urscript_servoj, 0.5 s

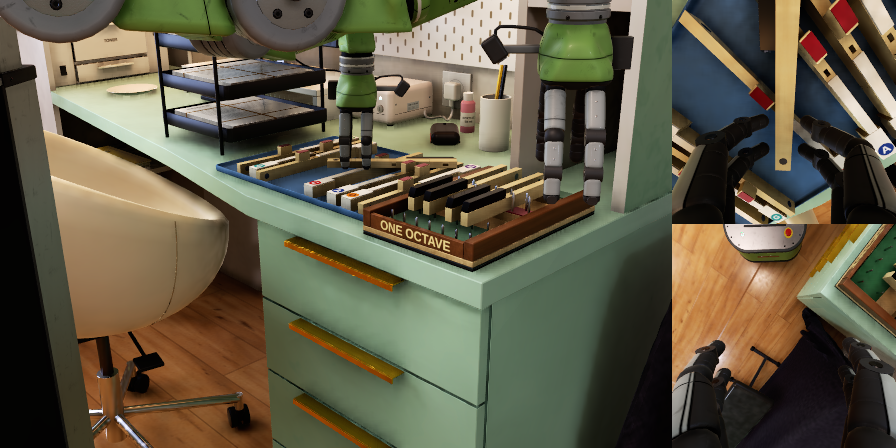R joints -32 29 42 37 128 137 70, 553 94 176, 0 0 -100, 0 100 0, 126, tips 18 -74 147, 18 74 147, -18 74 147, -18 -74 147. L joints 66 -13 67 40 38 -117 70, 247 590 43, -2 0 -100, 13 -99 0, 34, tips 18 25 147, 18 -25 146, -18 -25 146, -18 25 147. Torso joints 683. Base. Camera 472 -701 407, -19 92 -35, 98 19 -3
servoj([-0.5509, 0.5053, 0.7312, 0.6404, 2.2336, 2.3974, 1.2138]) # right
rq_move(0) # right
set_thumb([0.018, -0.074, 0.147]) # right
set_index([0.018, 0.074, 0.147]) # right
set_middle([-0.018, 0.074, 0.147]) # right
set_ring([-0.018, -0.074, 0.147]) # right
servoj([1.1589, -0.2244, 1.1779, 0.6971, 0.6651, -2.0405, 1.2212]) # left
rq_move(186) # left
set_thumb([0.018, 0.025, 0.147]) # left
set_index([0.018, -0.025, 0.146]) # left
set_middle([-0.018, -0.025, 0.146]) # left
set_ring([-0.018, 0.025, 0.147]) # left
set_torso([0.683])
set_base([0.000, 0.000, 0.0000])

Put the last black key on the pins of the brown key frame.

servoj([-0.5509, 0.5062, 0.7305, 0.6399, 2.2338, 2.3971, 1.2141]) # right
servoj([1.1589, -0.2243, 1.1758, 0.6984, 0.6636, -2.0366, 1.2199]) # left
rq_move(227) # left
set_thumb([0.018, 0.015, 0.147]) # left
set_index([0.018, -0.015, 0.146]) # left
set_middle([-0.018, -0.015, 0.146]) # left
set_ring([-0.018, 0.016, 0.147]) # left
set_base([0.000, 0.000, -0.0003])
